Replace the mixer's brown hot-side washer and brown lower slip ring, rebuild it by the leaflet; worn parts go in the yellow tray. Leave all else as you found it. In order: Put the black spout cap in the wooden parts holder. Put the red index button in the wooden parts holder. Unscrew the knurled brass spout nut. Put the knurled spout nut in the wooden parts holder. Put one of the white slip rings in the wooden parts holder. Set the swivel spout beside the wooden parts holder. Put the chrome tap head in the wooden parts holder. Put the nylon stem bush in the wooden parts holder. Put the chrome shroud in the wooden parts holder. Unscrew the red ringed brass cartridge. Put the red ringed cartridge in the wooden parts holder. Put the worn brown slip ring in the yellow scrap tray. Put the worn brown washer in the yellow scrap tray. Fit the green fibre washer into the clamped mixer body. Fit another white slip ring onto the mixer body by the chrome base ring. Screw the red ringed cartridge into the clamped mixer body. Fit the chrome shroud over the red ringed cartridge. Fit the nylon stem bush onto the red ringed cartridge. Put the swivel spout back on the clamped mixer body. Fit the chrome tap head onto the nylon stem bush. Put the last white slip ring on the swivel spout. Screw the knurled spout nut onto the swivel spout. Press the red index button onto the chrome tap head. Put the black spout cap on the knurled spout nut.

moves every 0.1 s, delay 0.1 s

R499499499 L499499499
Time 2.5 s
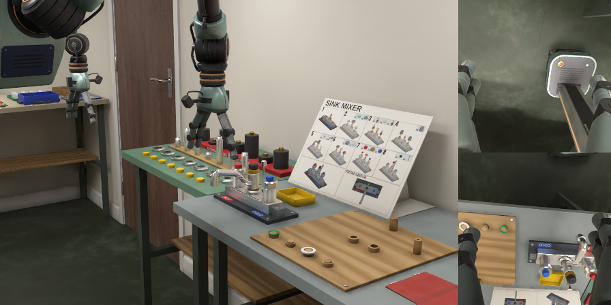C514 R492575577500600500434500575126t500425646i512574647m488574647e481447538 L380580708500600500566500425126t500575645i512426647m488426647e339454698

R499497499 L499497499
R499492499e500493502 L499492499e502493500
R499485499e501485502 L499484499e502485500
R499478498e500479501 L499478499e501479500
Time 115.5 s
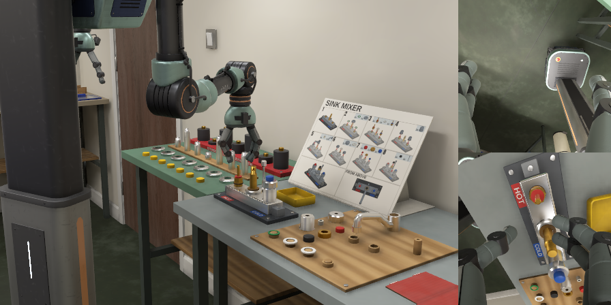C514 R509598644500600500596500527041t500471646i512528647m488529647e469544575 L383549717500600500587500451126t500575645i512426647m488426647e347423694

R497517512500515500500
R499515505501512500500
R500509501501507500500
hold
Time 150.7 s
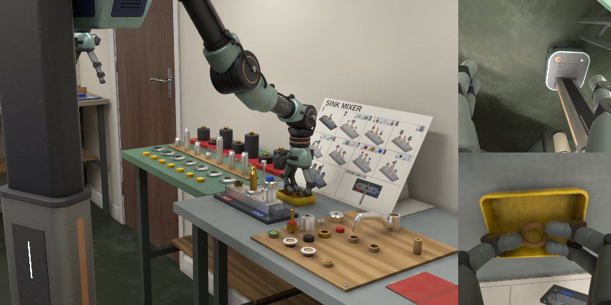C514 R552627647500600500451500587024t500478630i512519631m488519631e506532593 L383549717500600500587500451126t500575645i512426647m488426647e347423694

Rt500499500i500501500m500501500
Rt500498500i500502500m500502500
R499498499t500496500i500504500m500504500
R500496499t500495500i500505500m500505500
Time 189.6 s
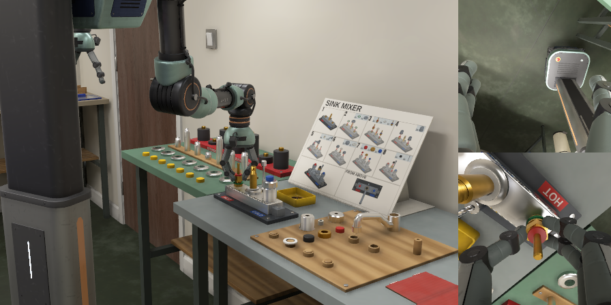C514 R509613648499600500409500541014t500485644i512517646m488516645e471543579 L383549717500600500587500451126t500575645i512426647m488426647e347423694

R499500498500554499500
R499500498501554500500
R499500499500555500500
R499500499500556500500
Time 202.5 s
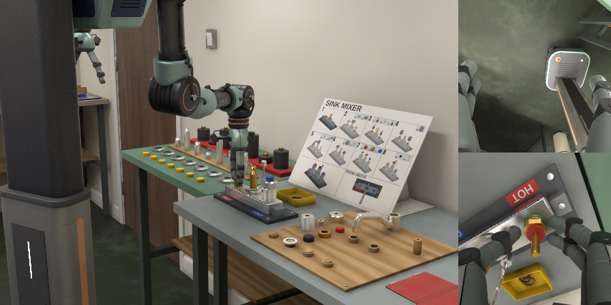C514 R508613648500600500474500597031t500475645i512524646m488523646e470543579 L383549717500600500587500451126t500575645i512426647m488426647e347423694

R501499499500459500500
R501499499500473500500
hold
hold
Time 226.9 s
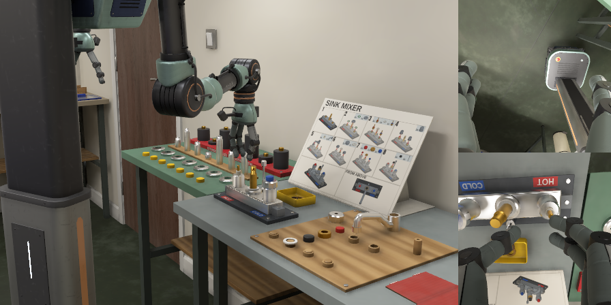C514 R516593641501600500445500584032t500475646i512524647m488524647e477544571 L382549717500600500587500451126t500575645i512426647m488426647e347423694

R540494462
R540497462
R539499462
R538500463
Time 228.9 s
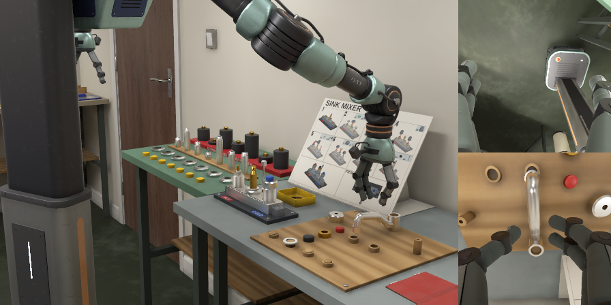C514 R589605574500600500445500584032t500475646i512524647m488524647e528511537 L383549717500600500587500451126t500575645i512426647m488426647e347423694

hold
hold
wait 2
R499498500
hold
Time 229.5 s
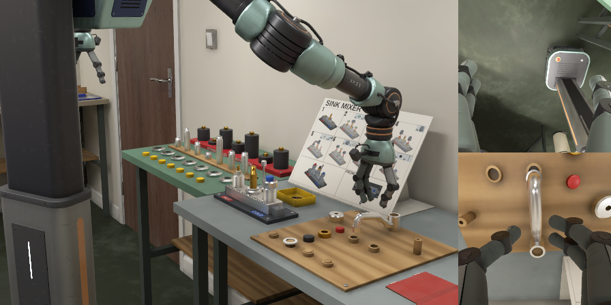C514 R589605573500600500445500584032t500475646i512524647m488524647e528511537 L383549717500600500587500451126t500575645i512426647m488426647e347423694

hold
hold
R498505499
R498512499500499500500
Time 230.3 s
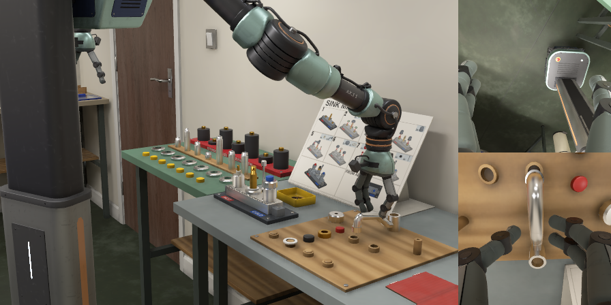C514 R589614574500600500445500583032t500475646i512524647m488524647e526517543 L383549717500600500587500451126t500575645i512426647m488426647e347423694

R499505498
hold
hold
hold
Rt500505500i500494500m500495500
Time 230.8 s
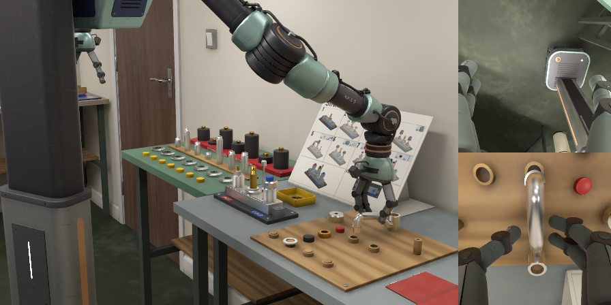C514 R589615573500600500444500583032t500475646i512524647m488524647e526517545 L383549717500600500587500451126t500575645i512426647m488426647e347423694

R499499500
Rt500505500i500494500m500495500
Rt500505500i500494500m500495500
Rt500505500i500494500m500495500
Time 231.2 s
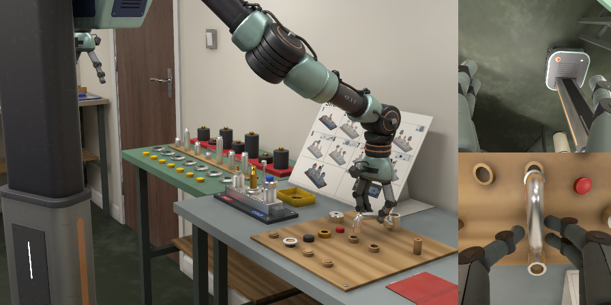C514 R589615573500600500444500583020t500481646i512518647m488519647e526518545 L383549717500600500587500451126t500575645i512426647m488426647e347423694

Rt500505500i500494500m500495500
Rt500503500i500498499m500495500
Rt500502499i500497499m500499500
Rt500510495i500491496m500493497
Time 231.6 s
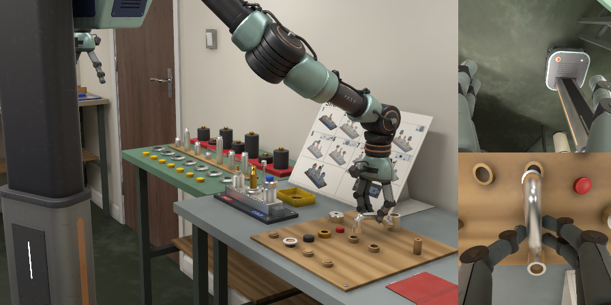C514 R589615574500600500444500583015t500483646i512515647m488515647e526518545 L383549717500600500587500451126t500575645i512426647m488426647e347423694

Rt500519491i500484494m500487494
Rt500524488i500480491m500482492
Ri500481492
R499496500t500522489m500483493
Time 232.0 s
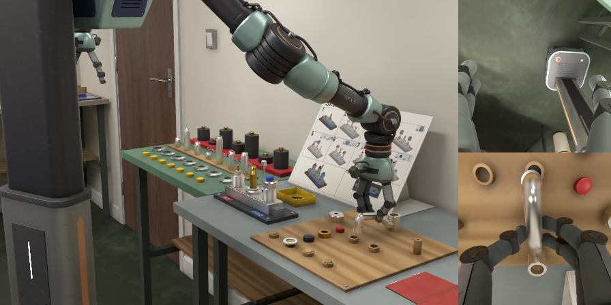C514 R589616573500600500444500583012t500485645i512514647m488514646e526518545 L383549717500600500587500451126t500575645i512426647m488426647e347423694

R499494499
R499493499501500501500
R499493499
R499493499
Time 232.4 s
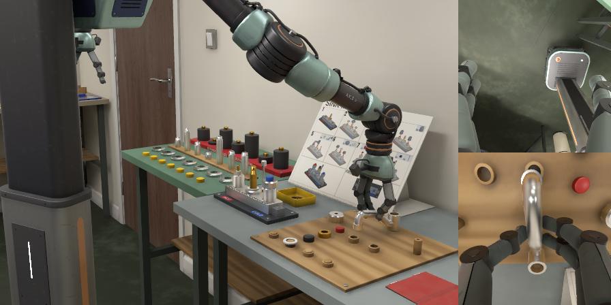C514 R589614573499600501444499583012t500485645i512514647m488514646e526516544 L383549717500600500587500451126t500575645i512426647m488426647e347423694

hold
hold
hold
R498492500
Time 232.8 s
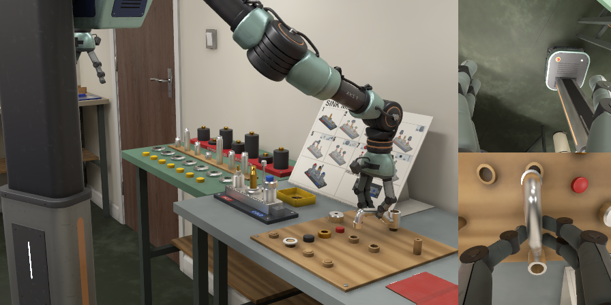C514 R589613573499600501444499583012t500485645i512514647m488514646e526516543 L383549717500600500587500451126t500575645i512426647m488426647e347423694

R498484500
R499479499
R498476499
R494474502
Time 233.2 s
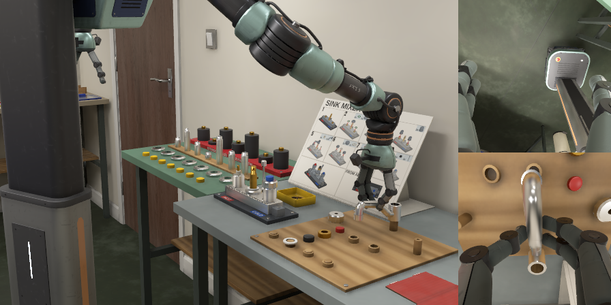C514 R589606573499600501444499583012t500485645i512514647m488514646e528511537 L383549717500600500587500451126t500575645i512426647m488426647e347423694

R487474507
R473477515500499501500
R460479521500498501500
R453483524501497501500
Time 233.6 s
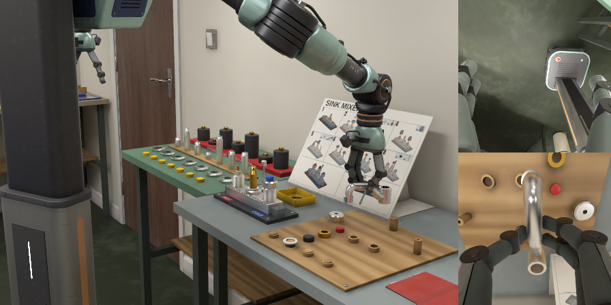C514 R579596579499600500443499582012t500485645i512514647m488514646e530501528 L383549717500600500587500451126t500575645i512426647m488426647e347423694

R451486526
R451487526500498500500
R450486527500498500500
R451486527501498501500
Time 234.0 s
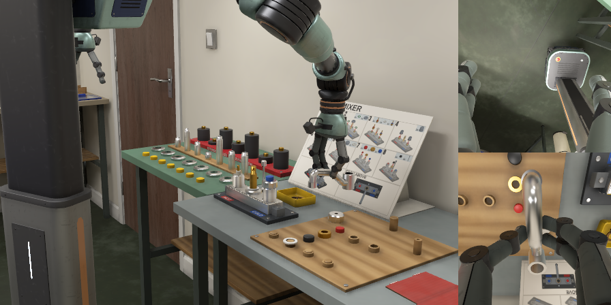C514 R558591590499600501440499580012t500485645i512514647m488514646e529497525 L383549717500600500587500451126t500575645i512426647m488426647e347423694

R451487526501498501500
R451487526500497501500
R451487526500497500500
R450487527
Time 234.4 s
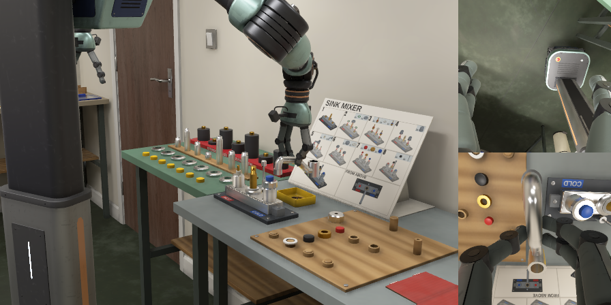C514 R537586601498600501437498578012t500485645i512514647m488514646e520510525 L383549717500600500587500451126t500575645i512426647m488426647e347423694

R451487526501498501500
R452489527501498501500
R454491525500498500500
R456495523500498500500
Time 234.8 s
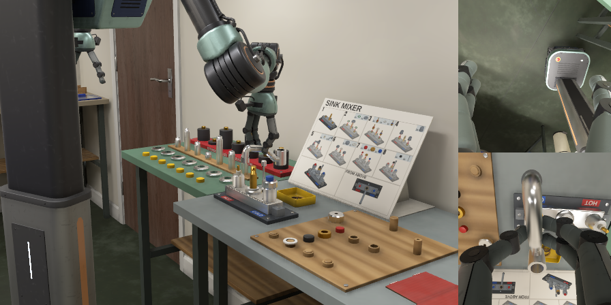C514 R517582613498600502435497576012t500485645i512514647m488514646e497532535 L383549717500600500587500451126t500575645i512426647m488426647e348423694

R461499520500498501500
R471504515
R482508509500499500500
R492507502
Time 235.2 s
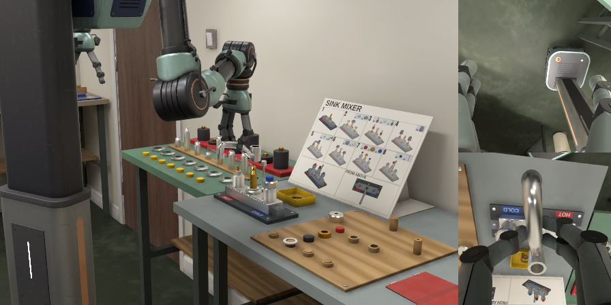C514 R505583620497600501433497575012t500485645i512514647m488514646e474541548 L382549717500600500587500451126t500575645i512426647m488426647e348423694

R498503499
hold
hold
hold
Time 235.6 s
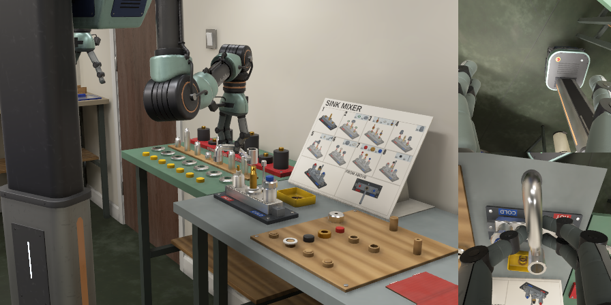C514 R504584620497600501433497574012t500485645i512514647m488514646e472541548 L383549717500600500587500451126t500575645i512426647m488426647e347423694

hold
R500501499500500499500
R501503499
R501506499500500499500
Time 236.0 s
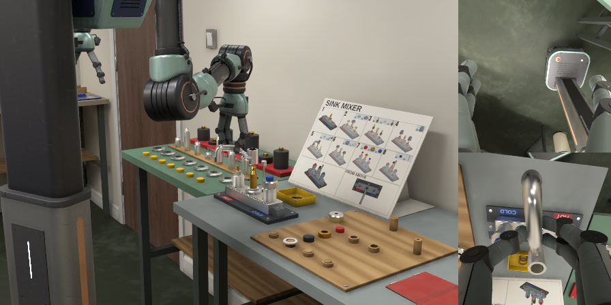C514 R504585620498600501433498574012t500485645i512514647m488514646e472541549 L383549717500600500587500451126t500575645i512426647m488426647e347423694

R500508499
R499512498
R500514499
R500512499
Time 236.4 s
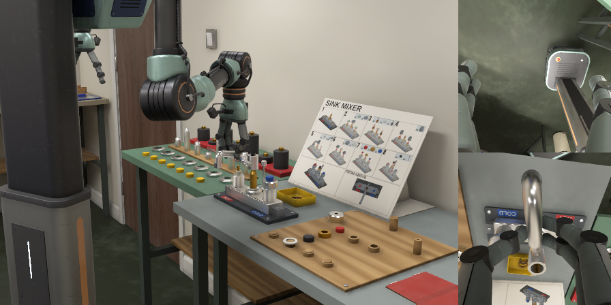C514 R504590620498600501433498574012t500485645i512514647m488514646e470541548 L383549717500600500587500451126t500575645i512426647m488426647e347423694

R500508499
R500506499
R500506499
hold
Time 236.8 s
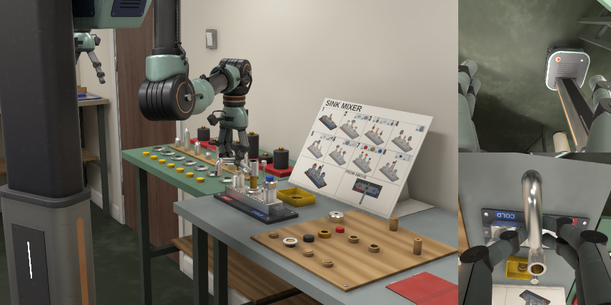C514 R504594620498600501433498574012t500485645i512514647m488514646e469541548 L383549717500600500587500451126t500575645i512426647m488426647e347423694

hold
hold
R500507499499500501500
R501515500
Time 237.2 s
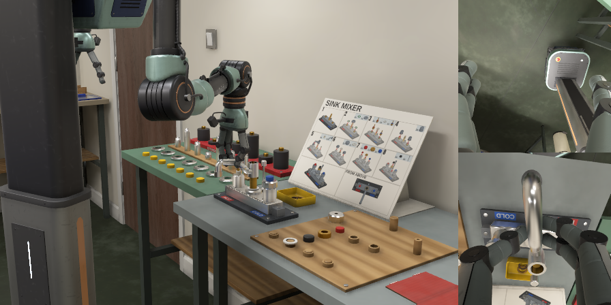C514 R504596620498600500433498574012t500485645i512514647m488514646e469541549 L383549717500600500587500451126t500575645i512426647m488426647e347423694

R501517500499500501500
R501515500499500501500
R501509499
Rt500521490m500482492
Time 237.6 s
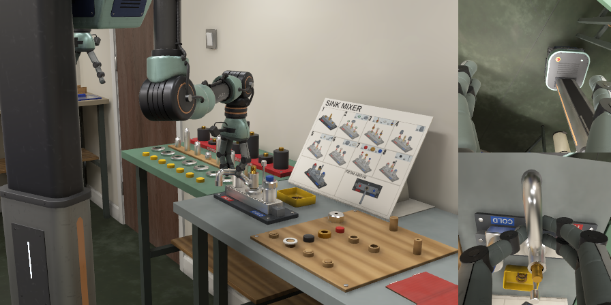C514 R505602620496600499433499574012t500485645i512514647m488514646e470542550 L383549717500600500587500451126t500575645i512426647m488426647e347423694

hold
hold
R499500499t500511496i500490497m500491497
Rt500501500i500499500m500499500
R500500499t500499500i500501500m500501500
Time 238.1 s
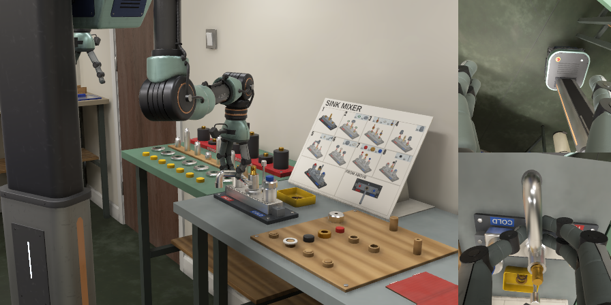C514 R505602620497600499433499574013t500484646i512515647m488515647e470542550 L383549717500600500587500451126t500575645i512426647m488426647e347423694

Rt500498500i500502500m500503500
Rt500497499i500503499m500504499
Rt500492499i500509499m500508499
Rt500484500i500517499m500515500
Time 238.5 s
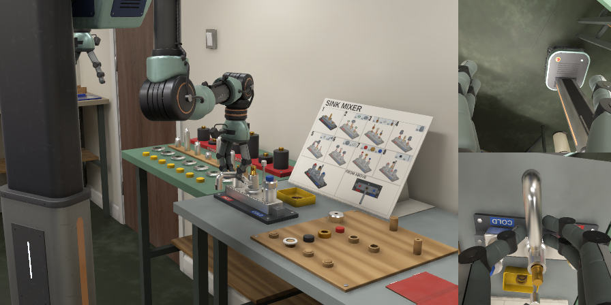C514 R505602620497600499433499574022t500480645i512519647m488519646e470542550 L383549717500600500587500451126t500575645i512426647m488426647e348423694

R500498499i500514500
R500491499t500492500
R500483499t500497500
R501478498
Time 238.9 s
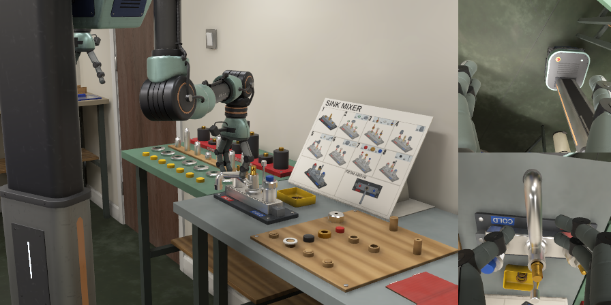C514 R505599620497600499433499574048t500467645i512532647m488532646e470542550 L383549717500600500587500451126t500575645i512426647m488426647e348423694

R504478497
R515480494500501500500
R528484491500502500500
R541490487500502500500
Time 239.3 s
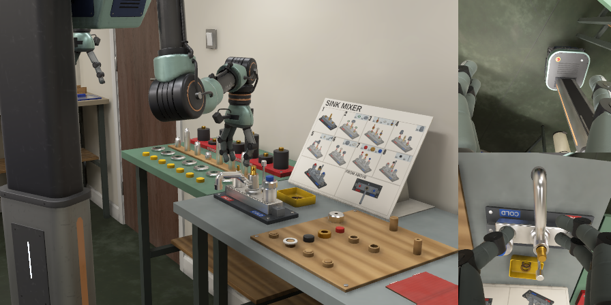C514 R511591618497600499434499575048t500467645i512532647m488532646e480540546 L382549717500600500587500451126t500575645i512426647m488426647e347423694

R549497484500503500500
R552505483501503499500
R550512483501503499500
R549516483500503499500
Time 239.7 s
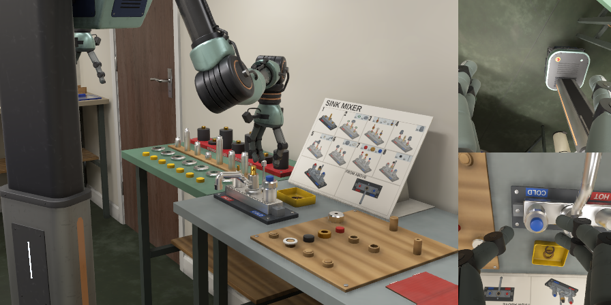C514 R532593612498600500437499578048t500467645i512532647m488532646e504530538 L383549717500600500587500451126t500575645i512426647m488426647e347423694

R547519484500503499500
R547521485501503499500
R546524485501503499500
R545525485500503498500
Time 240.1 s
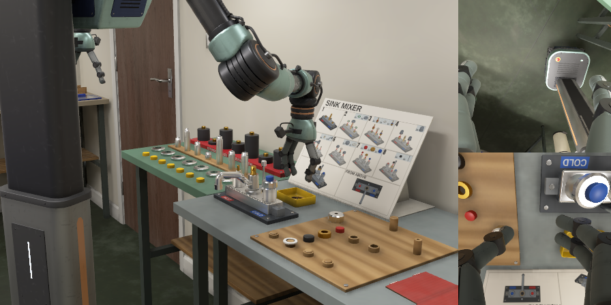C514 R553602606498600500441499581048t500467645i512532647m488532646e514525540 L383549717500600500587500451126t500575645i512426647m488426647e347423694

R543526486500503498500
R537526488500502499500
R529526490500502499500
R517522494500502499500
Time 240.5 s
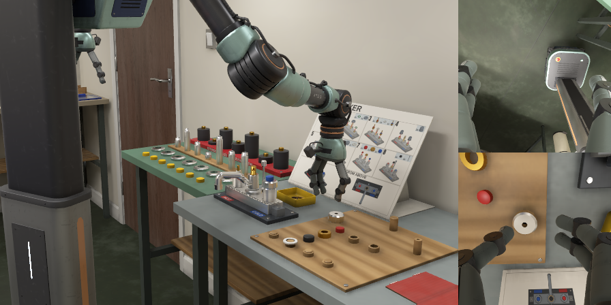C514 R569614601499600500444499583048t500467645i512532647m488532646e517526548 L383549717500600500587500451126t500575645i512426647m488426647e347423694

R508516496
R502507498
hold
hold
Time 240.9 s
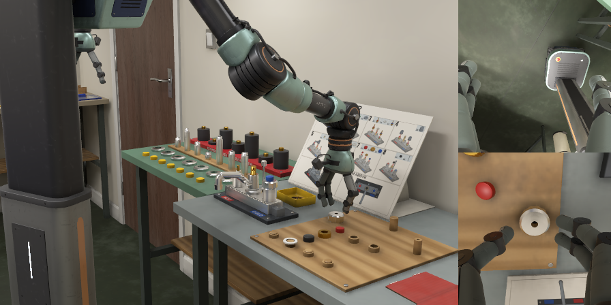C514 R571618600499600500445500583048t500467645i512532647m488532646e517527552 L383549717500600500587500451126t500575645i512426647m488426647e347423694

hold
R499507499
R499514499
R500516499
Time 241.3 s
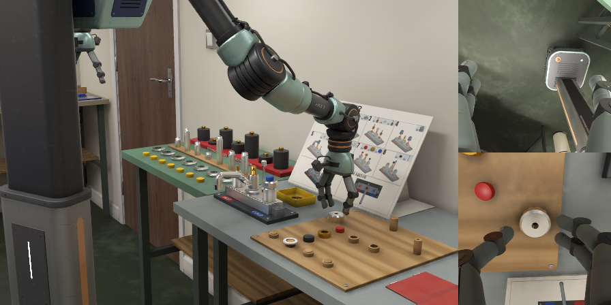C514 R571621600499600500445500583048t500467645i512532647m488532646e516528554 L383549717500600500587500451126t500575645i512426647m488426647e347423694

R500512500
R499507499
hold
R499499499
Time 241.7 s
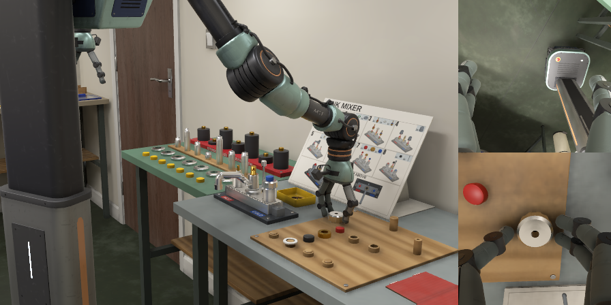C514 R571625600500600500445500583048t500467645i512532647m488532646e516529557 L383549717500600500587500451126t500575645i512426647m488426647e347423694

hold
Rt500504500i500496500m500496500
R500500499t500505500i500495500
Ri500495500m500496500
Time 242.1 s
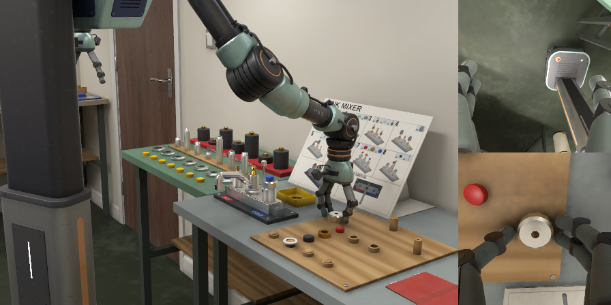C514 R572625600500600500445500583043t500469645i512530647m488530646e516529557 L383549717500600500587500451126t500575645i512426647m488426647e347423694

Rt500505500i500495500m500495500
Rt500505500i500495500
Rt500505500i500495500m500496500
Rt500499500i500500499m500499500
Rt500505499i500496499m500497500
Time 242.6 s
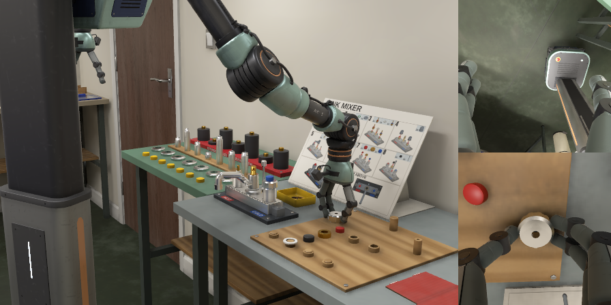C514 R572625600500600500445500583036t500473646i512526647m488526647e516529557 L383549717500600500587500451126t500575645i512426647m488426647e347423694

Rt500510497i500492498m500493498
Rt500514495i500489497m500491497
R499498500m500491497
R497491501t500513496i500489497m500491498
R494482503t500509498i500492498m500494499
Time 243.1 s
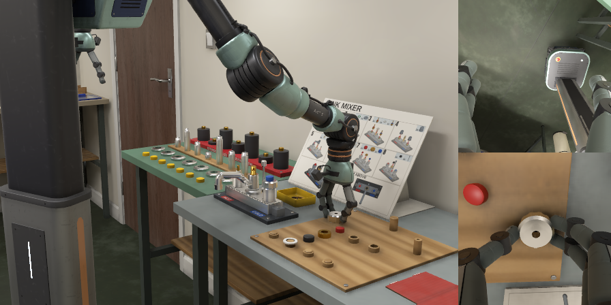C514 R571625600500600500445500583033t500475645i512525646m488525646e516529556 L383549717500600500587500451126t500575645i512426647m488426647e347423694

R486472509
R478466516i500491498m500493498
R471463521t500511497i500490498m500492498
R467464523t500513496i500489497m500491497
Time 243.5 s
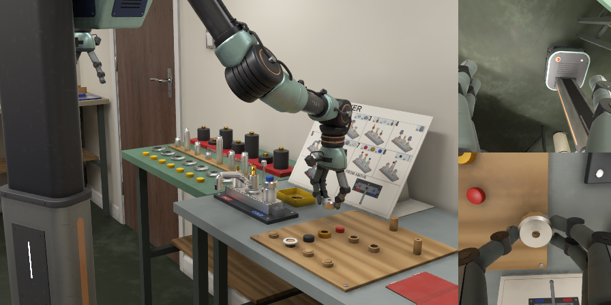C514 R565613605500600500445500583033t500474645i512525646m488525646e514528548 L383549717500600500587500451126t500575645i512426647m488426647e347423694

R466466525
R465467527m500491498
R464471527
R462474528
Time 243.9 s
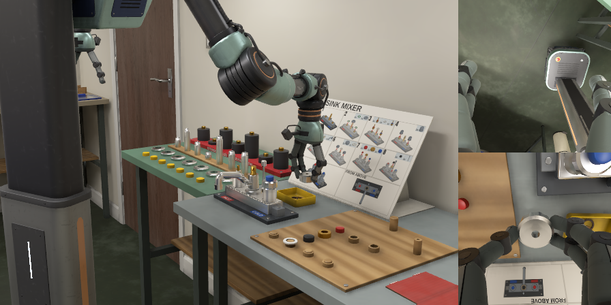C514 R550599616500600500445500583033t500475645i512525646m488524646e509531549 L383549717500600500587500451126t500575645i512426647m488426647e347423694

R460479530
R459484531
R457490532
R457496532
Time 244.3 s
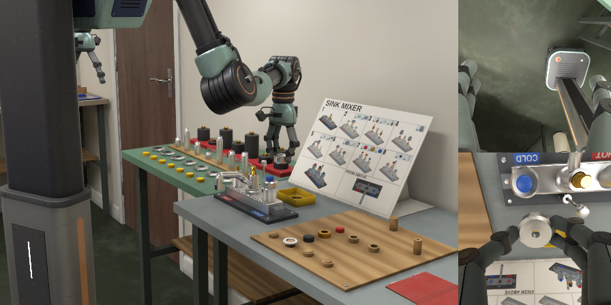C514 R533591629500600500445500583033t500475645i512525646m488524646e495540560 L383549717500600500587500451126t500575645i512426647m488426647e347423694

R456502533
R458506531
R464512527
R471515522t500509497i500492498m500494498
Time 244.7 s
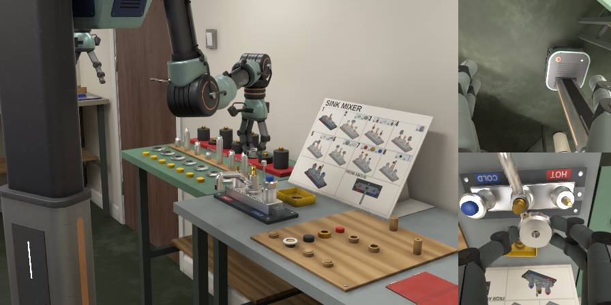C514 R515593643500600500445500584033t500475645i512525646m488524646e475544575 L383549717500600500587500451126t500575645i512426647m488426647e347423694

R482515513
R491513505
R498508500m500494499
R500503498
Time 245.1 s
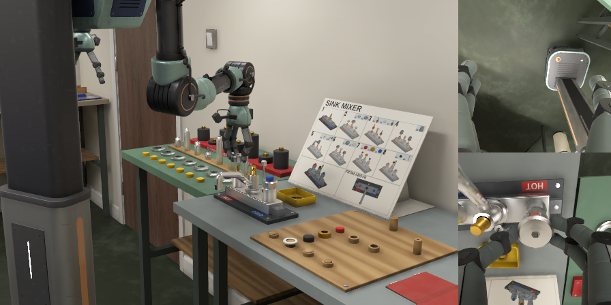C514 R508599648500600500445500583033t500474645i512525646m488524646e469543579 L383549717500600500587500451126t500575645i512426647m488426647e347423694

hold
hold
hold
hold
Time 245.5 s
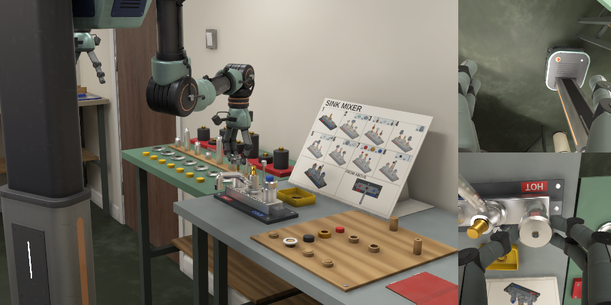C514 R508599648500600500445500583033t500474645i512525646m488525646e469543579 L383549717500600500587500451126t500575645i512426647m488426647e347423694

hold
R501500498
hold
hold
hold
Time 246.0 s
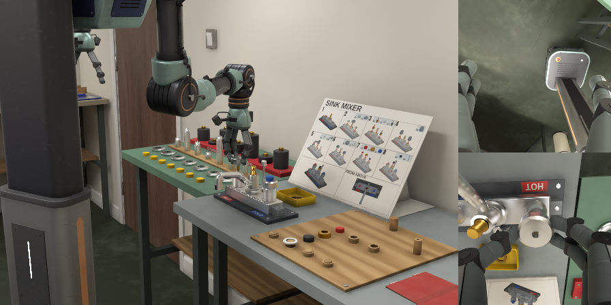C514 R508599648500600500445500583033t500474645i512525646m488525646e469543579 L383549717500600500587500451126t500575645i512426647m488426647e347423694

R501499500
hold
R501502500
R501506499
R501510498
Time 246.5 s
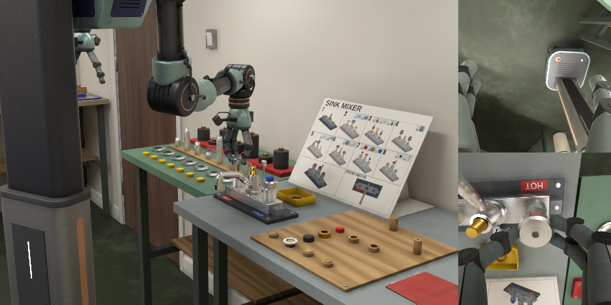C514 R509600649500600500445500583033t500474645i512525646m488525646e470543579 L383549717500600500587500451126t500575645i512426647m488426647e347423694

R500512498
R500514499
R500513499
R500508499
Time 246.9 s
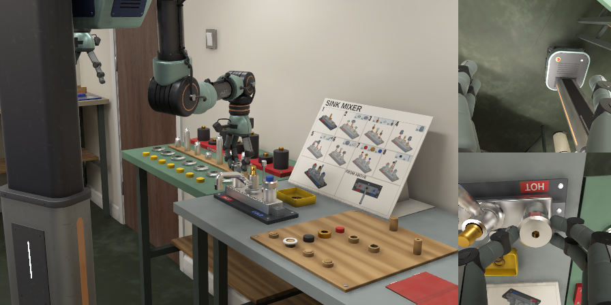C514 R509606648500600500445500583033t500474645i512525646m488525646e470543579 L383549717500600500587500451126t500575645i512426647m488426647e347423694

R500502499501500499500
hold
hold
R500500499t500507499i500494499m500495499
